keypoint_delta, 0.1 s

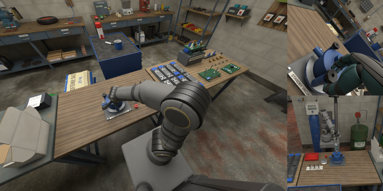R -189 528 362, 1 100 -1, -54 2 84, 39, tips 13 14 104, 20 65 106, 5 65 105. Base. Camera 660, 0 78 63, 100 0 0

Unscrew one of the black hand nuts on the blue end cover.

R500498501465502498528500507t500499500i500500500m500500500 B500500500
